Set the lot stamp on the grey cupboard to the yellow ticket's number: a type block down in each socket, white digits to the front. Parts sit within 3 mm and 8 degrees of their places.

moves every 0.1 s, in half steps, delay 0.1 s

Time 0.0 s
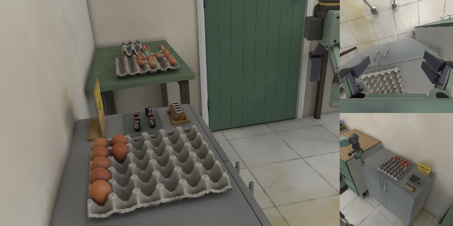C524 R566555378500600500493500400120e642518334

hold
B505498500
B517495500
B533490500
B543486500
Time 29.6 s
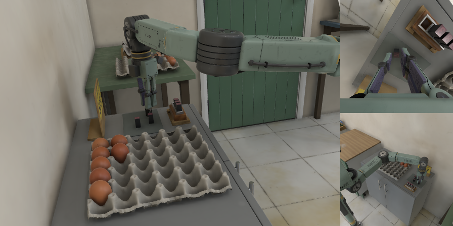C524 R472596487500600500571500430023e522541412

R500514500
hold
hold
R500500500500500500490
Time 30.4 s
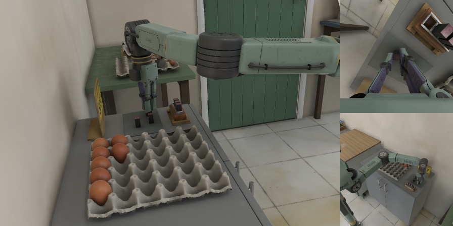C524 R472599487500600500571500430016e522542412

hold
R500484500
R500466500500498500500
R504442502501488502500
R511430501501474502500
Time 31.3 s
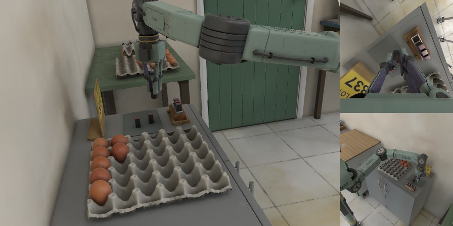C524 R480582488497600501593503464016e524533409

R576500508500426503500
R559504507500442503500
R535516504500464500500
R515526502502484499500
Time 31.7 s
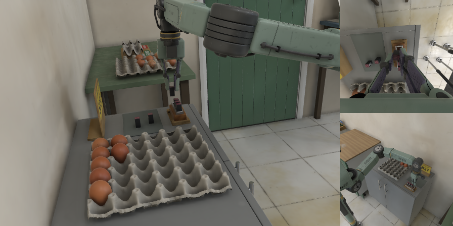C524 R494582489495600499600505508016e527528404

R506530500502494499500
R503526500
R500514500
hold
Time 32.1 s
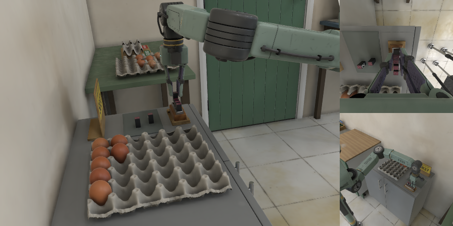C524 R496588489495600500599505516016e527530403

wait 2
R500502500
R500506500498500501500
R498510501
R498510501
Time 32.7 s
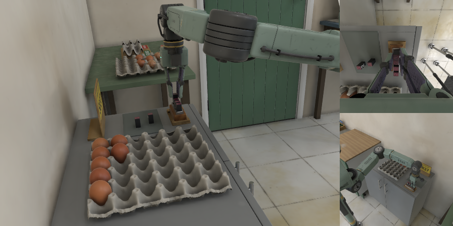C524 R496589489495600499599505516016e526530403

R500510500
R500510500
R500508500
R500504500
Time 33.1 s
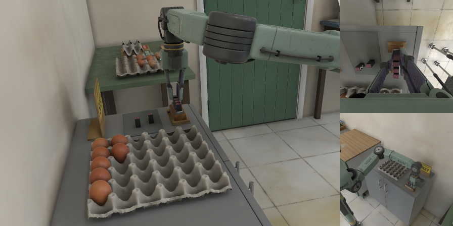C524 R496592489495600499599505516016e526531404

hold
hold
R500500500501500502510
R500500500501500502506
hold
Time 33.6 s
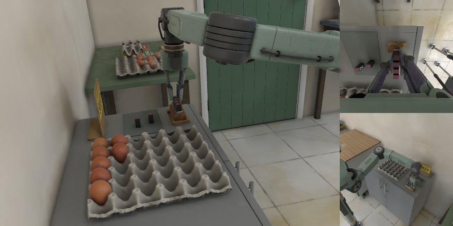C524 R496592489495600499599506516016e526531403

hold
R500494500
R500484500
R503468500500500500540
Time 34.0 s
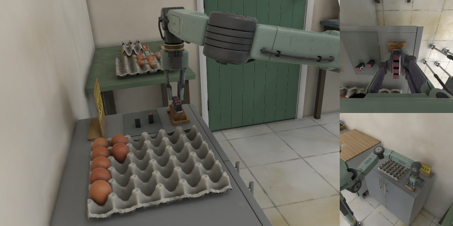C524 R496592489494600500599506516022e526531403

R509450498500500500540
R522436491499500498540
R539428484499500498540
R554428479500500500540
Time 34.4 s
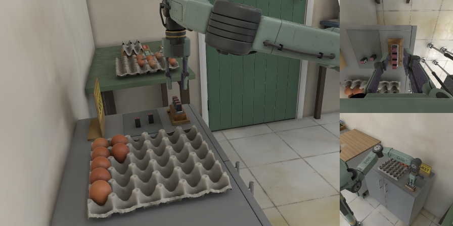C524 R499580488495600499599505516040e528526403

R560430477500500500540
R552442481499500498540e518474479
R536462487499500498540e512484487
R520480493499500498540e506492495
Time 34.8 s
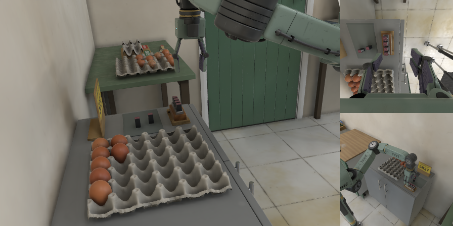C524 R511566484494600499599506515075e533519397

R510492496500500500540
hold
hold
hold
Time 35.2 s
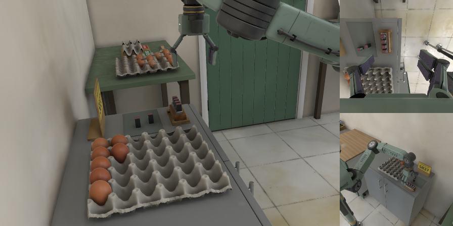C524 R513564483494600499599506516110e534517396

hold
hold
hold
hold
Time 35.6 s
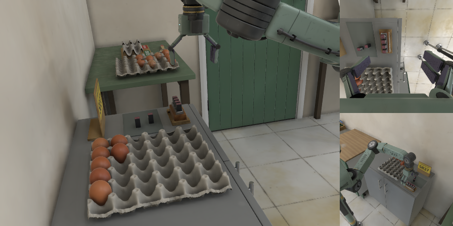C524 R513564483494600499599506516119e534517396

hold
hold
hold
hold
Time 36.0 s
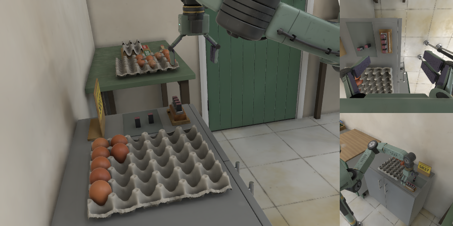C524 R513564483494600499599506516119e534517396

hold
hold
hold
hold
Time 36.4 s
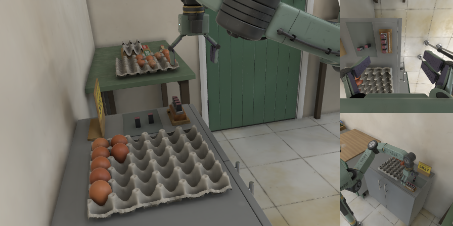C524 R513564483494600499599506516119e534517396

done
